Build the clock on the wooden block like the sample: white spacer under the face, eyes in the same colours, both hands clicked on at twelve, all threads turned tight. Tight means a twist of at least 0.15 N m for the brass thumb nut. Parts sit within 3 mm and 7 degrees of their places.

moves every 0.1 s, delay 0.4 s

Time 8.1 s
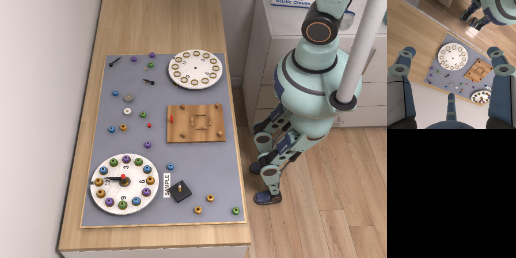C553 R524685548500600500505500400142t500418647i571541647m429541647e601605514

R496500480t500512500i490494500m510494500
R493500466i490494500m510494500
R490499455500501500500t500509499i491495499m509495499
R488499448t500506500i491495500m509495500
R488500446t500506500i490495500m510495500
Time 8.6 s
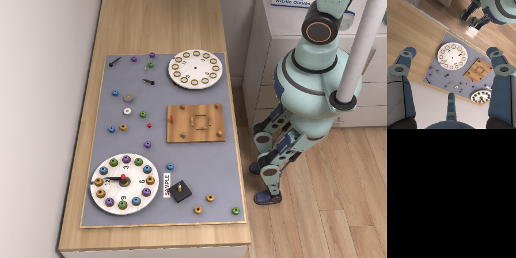C553 R523685546501600500505500400141t500421647i568539647m432539647e601604514

R488500445t500506500i490494500m510494500
R488500445498501500500t500507500i490494500m510494500
R488500446t500507500i490494500m510494500
R487500445t500508500i490494499m510494499
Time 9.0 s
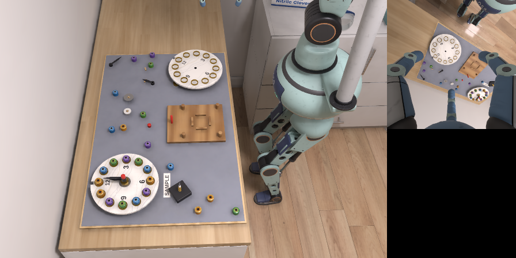C553 R519684526501600501504501400114t500433647i555532647m445532647e603604514

R487501445499501500500t500508500i490494495m510494495
R487501445t500509500i490494491m510494491
R488500445t500509500i488493487m512493487
R488500445t500511496i490494490m510494490
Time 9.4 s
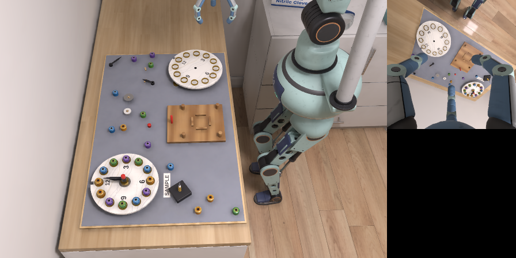C553 R513684503501600501503501400090t500442647i544525647m456525647e598605515

R487500445499501500500t500512492i490495494m510495494
R487500446t500512489i491495498m509495498
R487501445t500512490i495497500m505497500
R488501445499501500500t500510493i496497500m504497500
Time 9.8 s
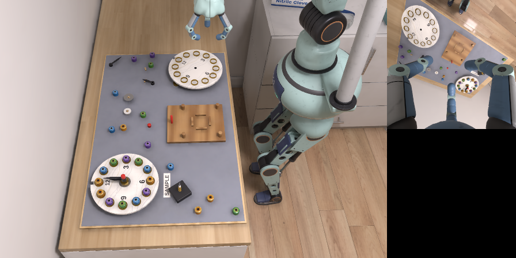C553 R508685479501600501502501400060t500453647i529517636m471517636e588606511

R488500446t500508497
R487500446t500506499i498499500m502499500
R488501446499501501500t500505500
R488501446t500504500
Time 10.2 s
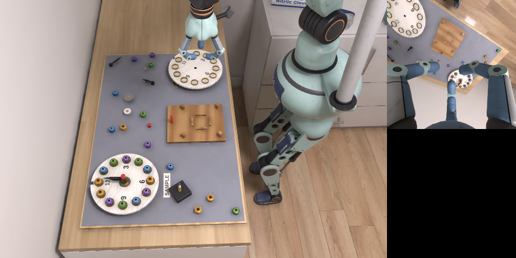C553 R502685455501600501501501400036t500469635i520512633m480512633e576610502

R488500446t500504499i498499499m502499499
R488501447t500506497i494496496m506496496
R488505448499501500500t500501500i500500501m500500501
R488511450i502501501m498501501
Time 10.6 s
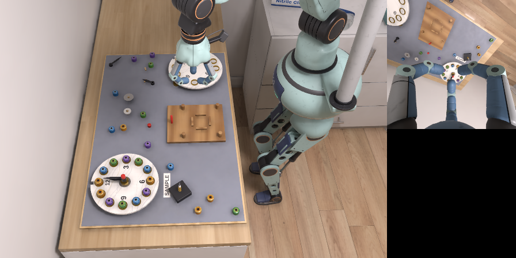C553 R497685431500600501500501400028t500476633i518511633m482511633e565619488

R490522458i503502502m497502502
R492531466
R494538475
R496546485
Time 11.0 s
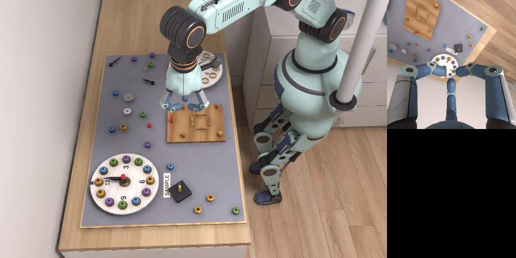C553 R492686407500600501499501400021t500481632i516509632m484509632e554636469

R498549493
R499552498
R499553499
R499555500
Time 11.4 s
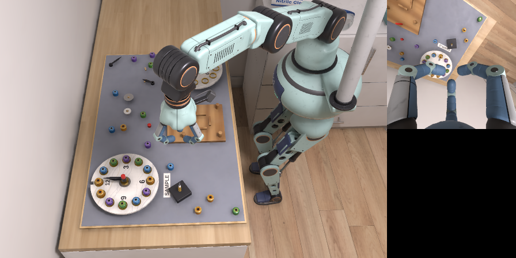C553 R489701394500600501499501400026t500479633i518510633m482510633e547658455

R500555500
R500552500
R500544500
R500532501
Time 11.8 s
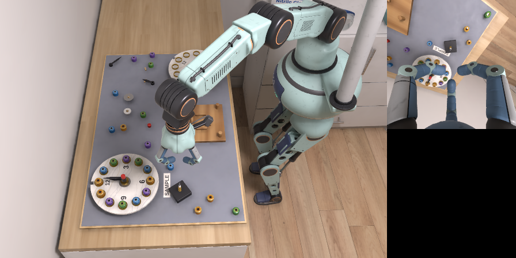C553 R488724393500600501499501400026t500479633i518510633m482510633e547656456

R500520501
R500509500
hold
hold
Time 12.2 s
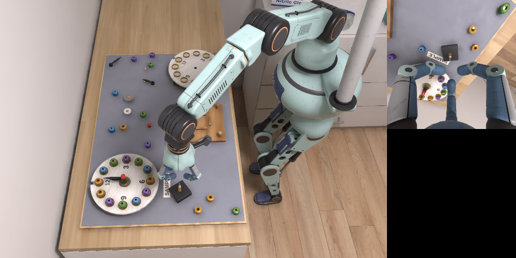C553 R488745393500600500499500400026t500479633i518510633m482510633e545661455

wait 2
R499507500
R499516500
R499524501
R499528501
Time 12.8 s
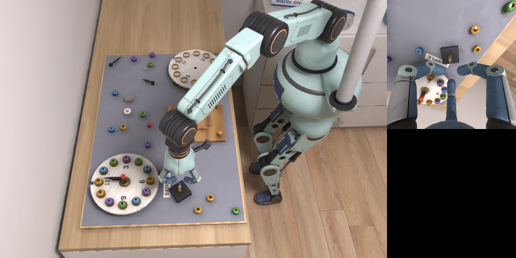C553 R488749393500600500499500400026t500479633i518510633m482510633e545662454

R499530501
R499529500
R499524500
R500518501
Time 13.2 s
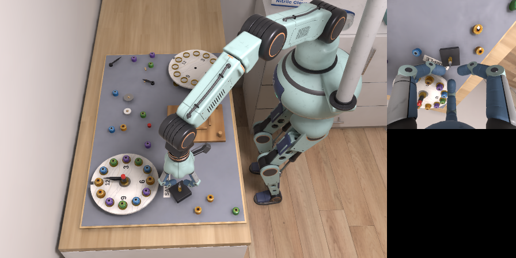C553 R488755393500600500499500400026t500479633i518510633m482510633e544665454

R500510500
hold
hold
R500499500
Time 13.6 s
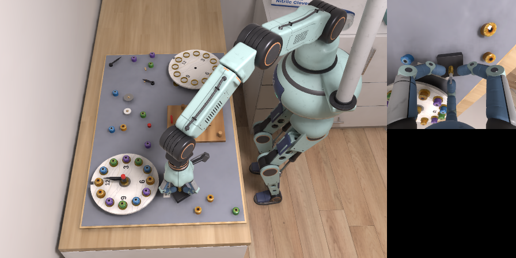C553 R488767393500600500499500400026t500479633i518510633m482510633e542672452

hold
hold
Rt500506500i496498500m504498500
hold
Ri496497500m504498500
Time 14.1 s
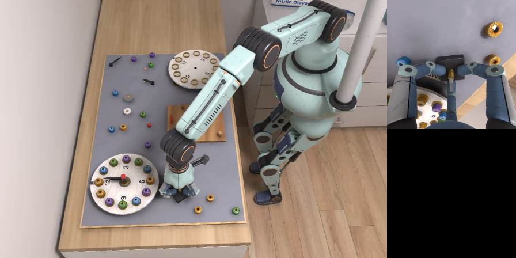C553 R488769393500600500499500400026t500479633i518510633m482510633e542673452

Rt500504500i496497500m504497500
Rt500504500i496497500m504497500
Rt500504500i495498500m504497500
Rt500504500i495498500m505498500
Rt500505500i495498500m505498500
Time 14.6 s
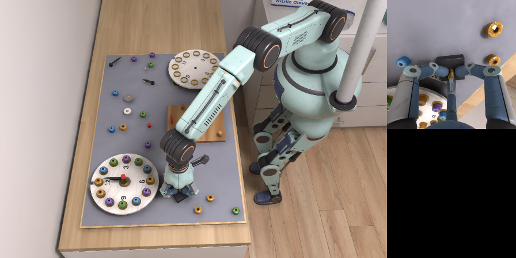C553 R488769393500600500499500400016t500485633i514508633m486508633e542673452

Rt500501499i498499498m502499498
Rt500504496i494496494m506496494
Rt500506494i490494491m510494491
Rt500507495
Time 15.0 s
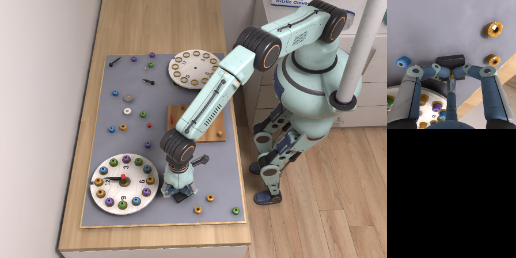C553 R488769393500600500499500400007t500489633i510506633m490506633e542673452

R500499500
R500494500
R500488501500501500500
R501483506500502500500
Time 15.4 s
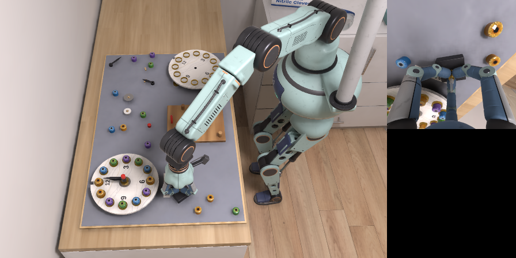C553 R488770393500600500499500400005t500490632i509505632m491505632e542673452

R503480513500503500500
R506480527500506500500
R510484541500509500500
R511490549500511499500
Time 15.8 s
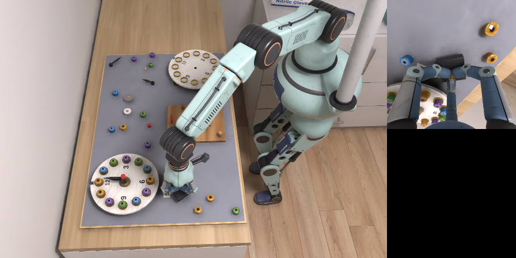C553 R488766394500600500498500400004t500490632i509505632m491505632e542671452

R512495551501512499500
R512499552501512500500
R513500552501512500500
R513500552500512499500
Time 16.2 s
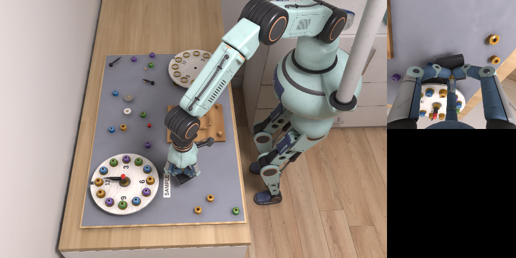C553 R491759407500600500488500401004t500490632i509505632m491505632e544656459

R512500551500512499500
R512500552501512499500
R512501551501512500500
R511503548501511500500
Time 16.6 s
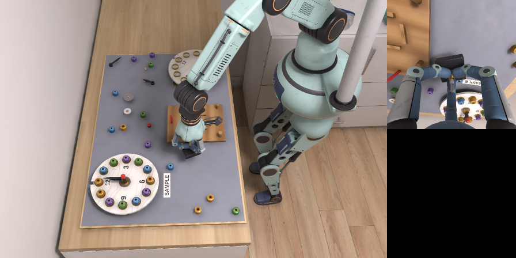C553 R497758430500600500470500405004t500490632i509505632m491505632e547640472

R510506544501510499500
R508509532501508499500
R505510518501505500500
R502507507
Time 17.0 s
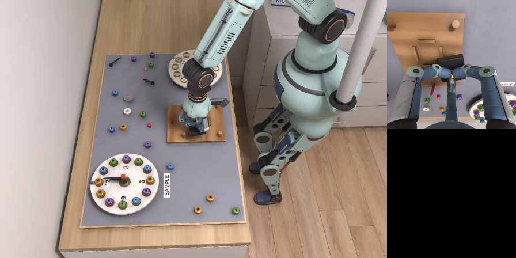C553 R502758452500600499453499412004t500490632i509505632m491505632e549631483

hold
hold
hold
hold
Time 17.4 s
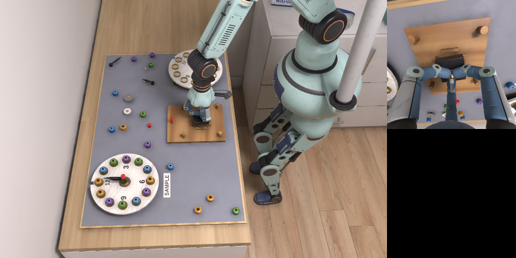C553 R505762464500600500444500417004t500490632i509505632m491505632e549629489

R500502500500502500500
R501503500500504500500
R501504500500504500500
R501504499500504500500
R501505499
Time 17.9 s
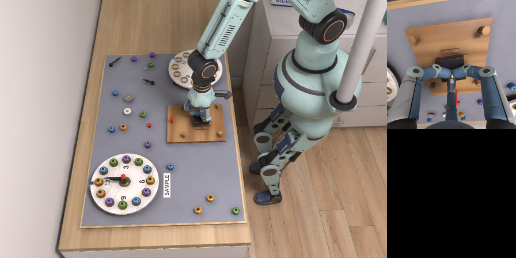C553 R505762464500600500444501417004t500490632i509505632m491505632e549629489

R500505500
R500506500
R500506500
hold
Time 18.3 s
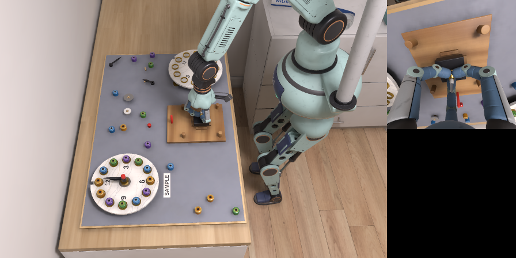C553 R505764464500600500439501421004t500490632i509505632m491505632e548630489

hold
hold
Rt500505497i492497495m507495495
Rt500502499i497499499m502498499
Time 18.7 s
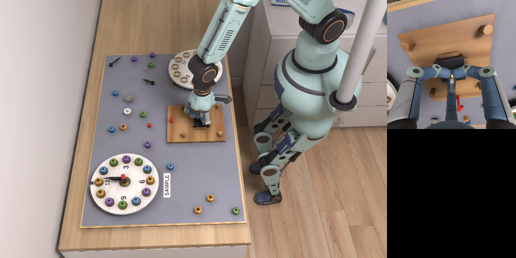C553 R505767464500600501439501421004t500490632i509505632m491505632e546631488

Rt500499500i501500500m499500500
Rt500497500i503501500m497502500
Rt500495500i504502500m496503500
Rt500485500i512508500m488507500
Rt500487500i511507500m490506500
Rt500492500i508505500
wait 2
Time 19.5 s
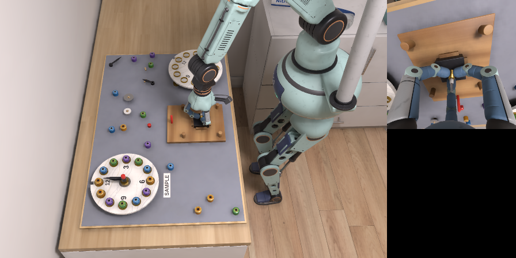C553 R505767464500600500439501421010t500487632i511506632m488507632e546631488

R500499500
R500494500
R500486500
R500476500
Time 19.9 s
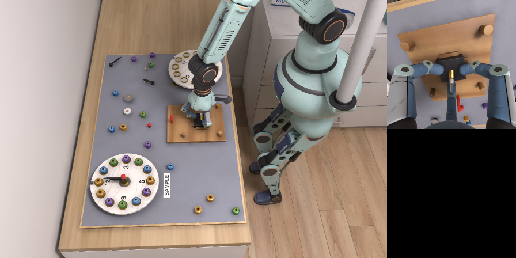C553 R505767464500600500439501421034t500475632i522512632m478512632e546631488

R498469501
R484474503500501500500
R468483505
R457492507
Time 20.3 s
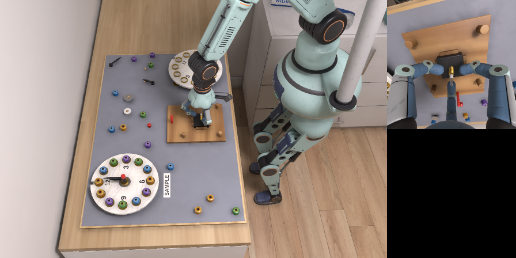C553 R505762464500600500439501421034t500475632i522513632m478513632e548630489

R453496508500501500500
R451499509
R452500509500501500500
R452501508
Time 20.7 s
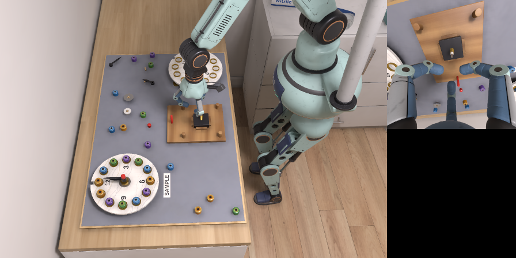C553 R496752466500600500438500421034t500475632i522513632m478513632e551626492

R451500508500501501500
R452500508500502501500
R452501508
R452503508
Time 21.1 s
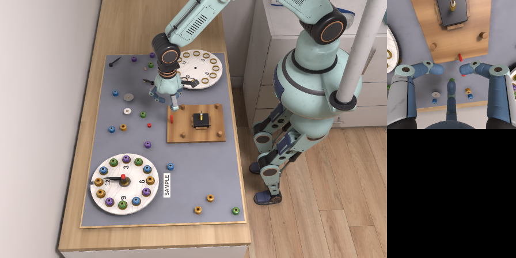C553 R475752470501600500437501422034t500475632i522513632m478513632e540635494

R453506508500501501500
R457512507
R464518506500501502500
R477519504
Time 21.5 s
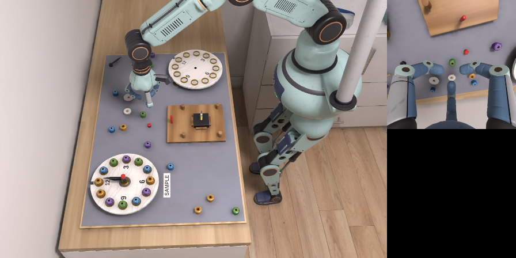C553 R454752473501600500436501423034t500475632i522513632m478513632e529649495

R490515501
R497508500
hold
R499500500500500500500
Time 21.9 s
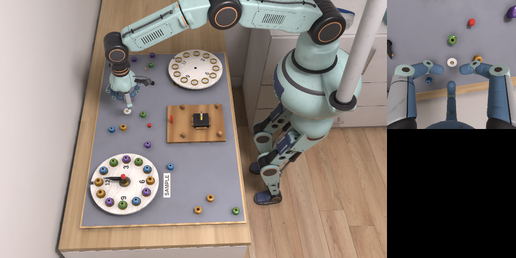C553 R437758476501600500434501424034t500475632i522513632m478513632e519671495

hold
R500501500
hold
hold
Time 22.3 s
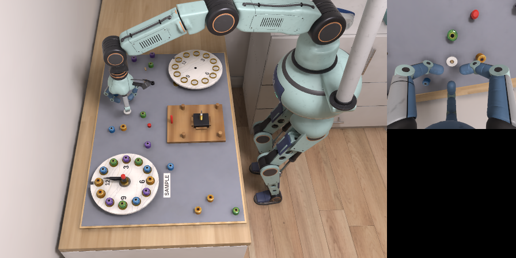C553 R435761476500600500435500424034t500475632i522513632m478513632e517677495

R500505499
R501512499
R501519499
R501521499
R502520499
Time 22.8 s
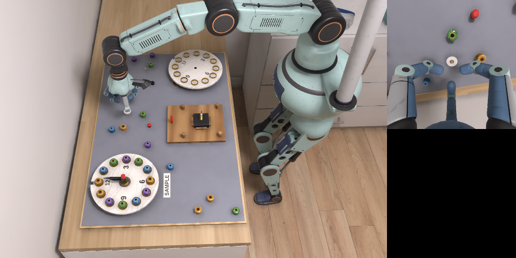C553 R435761476500600500435500424034t500475632i522513632m478513632e517677495

R501514499
R501507499
hold
hold
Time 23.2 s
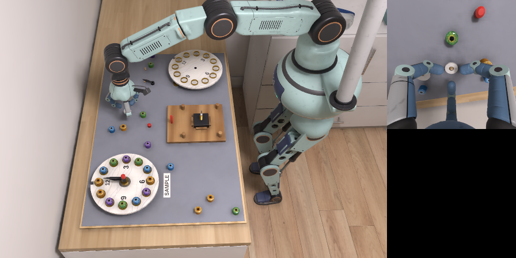C553 R436770476500600500435500424034t500475632i522513632m478513632e516681495

hold
hold
Rt500506500i496498500m504498500
hold
Ri496498500
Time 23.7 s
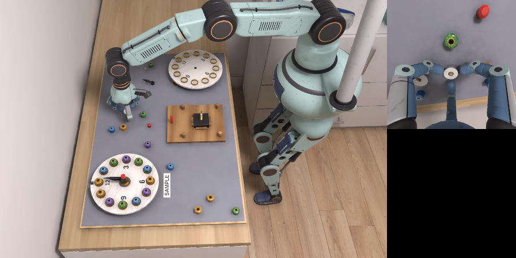C553 R436772476500600500435500424034t500475632i522513632m478513632e516682495

Rt500503500i496498500m504498500
Rt500503500i496498500m504498500
Ri496498500m504498500
Rt500498500i496497500m499500500
R500501500t500501498i498498498m502498498
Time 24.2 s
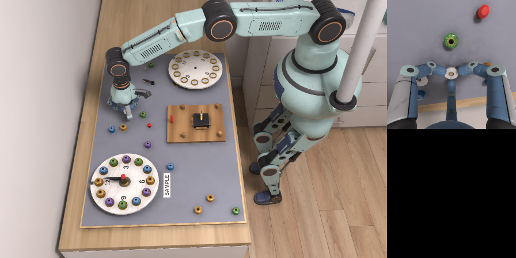C553 R436772476500600500435500424025t500481632i518511632m482511632e516682495

Rt500503497i495497496m505497496
Ri497498497
R500498500t500504498
R500495500i496498497m505496497
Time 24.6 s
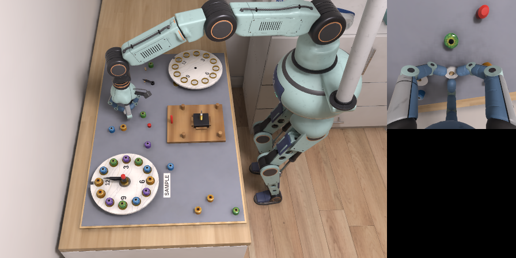C553 R436772476500600500435500424021t500481633i515509633m483510633e516682495

R500492500
R500488500i495498497
R501481500
R503475499m506495497
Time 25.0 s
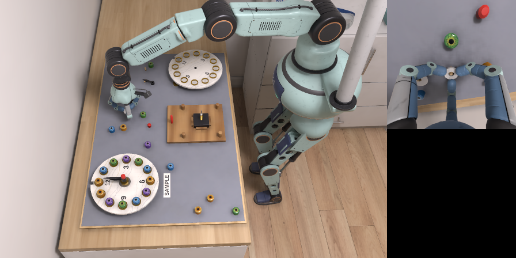C553 R436772476500600500435500424021t500481632i516508632m484510632e516682495

R511470498
R524467496t500505498m506495496
R537470494i494498497
R547480492t500505497m507494495
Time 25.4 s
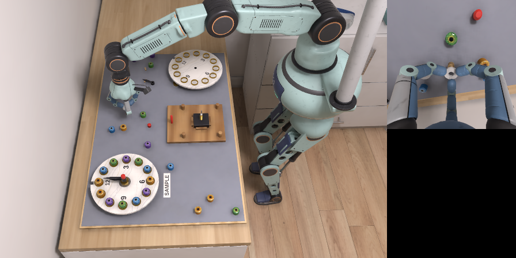C553 R436765476500600500435500424021t500481632i516508632m483510632e517678495

R551490491i493498496
R552497491
R553500492
R554500491
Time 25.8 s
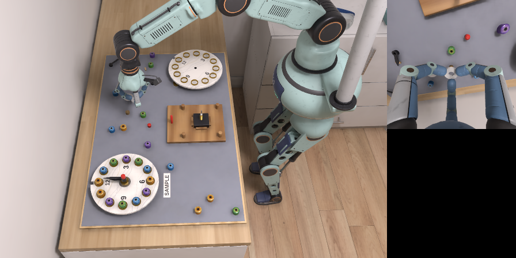C553 R448753474499600500435500424021t500481633i515508632m484510633e524658495

R553500491
R553500491
R551501491
R548503492
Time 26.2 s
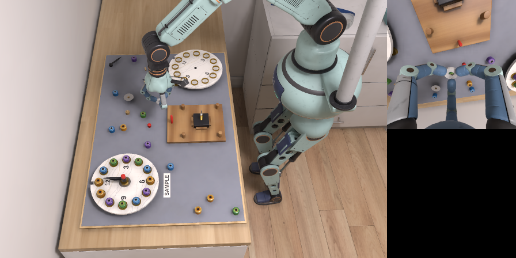C553 R471751470499600500435500424021t500481633i515509632m483510633e537639494

R541505494
R528506496
R515505497
R505503499
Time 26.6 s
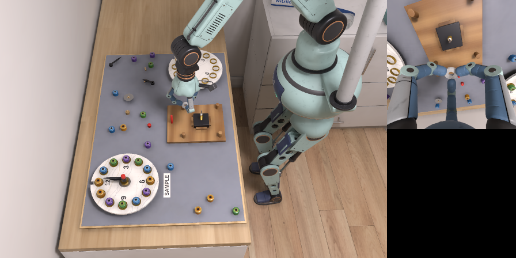C553 R494751466499600500435500424021t500481633i515509632m483510633e548628493

R501501500
Ri494498497m507493494
hold
hold
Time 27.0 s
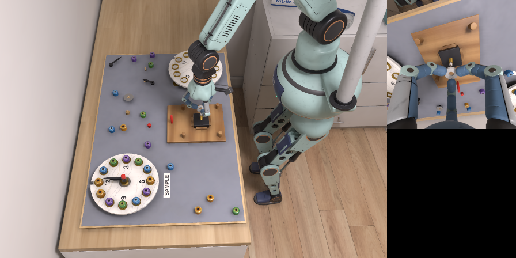C553 R505753464500600500435500424021t500481633i515509632m483510633e554624492

R501503500
R502507501
R501510501
R500511500
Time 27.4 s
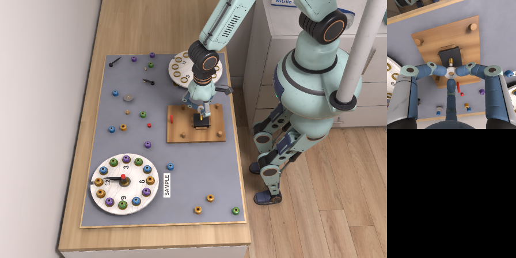C553 R505753464500600500435500424021t500481633i516509632m483508633e554624492

R500511500
R500511500
R500512500
R500512500m508496495
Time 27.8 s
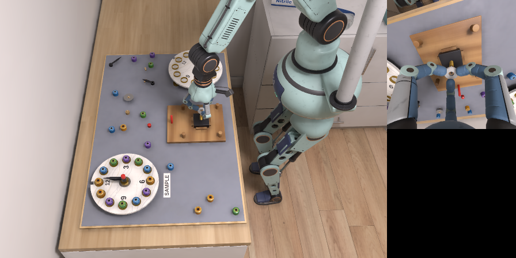C553 R506757464500600500435500424021t500481633i516509633m483508632e552625491

R500512500
R500512500
R499511500
R499511500
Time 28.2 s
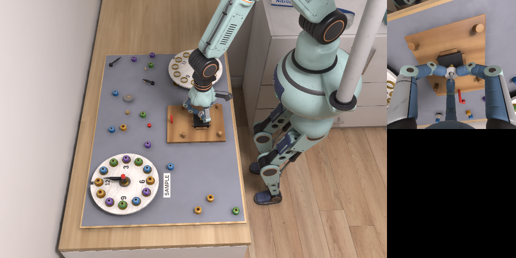C553 R506762464500600500435500424021t500481633i516509633m483508632e550628490

R500507500
hold
Ri494496496m508497496
hold
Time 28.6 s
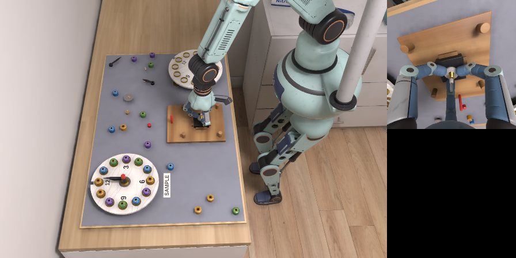C553 R505767464500600500435500424021t500481632i516509633m483508632e547631488

hold
Rt500503499i496498498m504498498
R500499500t500500501i499500500m500499500
R500494500t500498500i502502500m498500500
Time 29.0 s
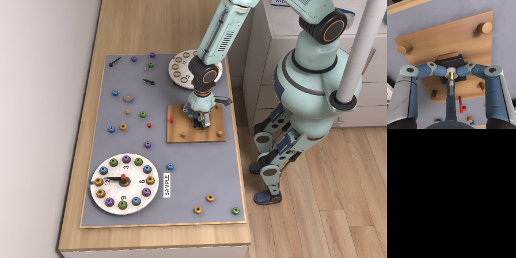C553 R505768464500600500435500424021t500481632i516509632m483508632e546632488

R500486500t500495500i504503500m496502500
R501473500t500489499i510506500m491506500
R500464503500501500500t500486504i519511511m481511512
R498464515500503500500t500478513i526515514m473516515
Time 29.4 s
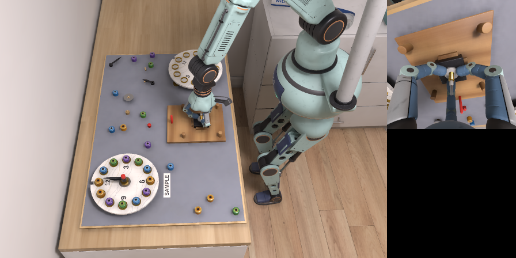C553 R505767464500600500435500424021t500481633i516509633m483508632e546632488

R497471530500505500500t500468513i532518512m468519512
R496482543500507500500t500463509i529516505m472517504
R495491550500508499500
R495497552501508499500m491506499
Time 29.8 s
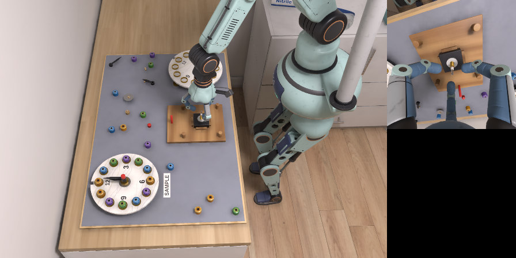C553 R505755465500600500434500425050t500468635i529517639m470516639e552626491

R495499552501508500500
R495500553501509500500
R495500553501509500500
R495501553501509500500
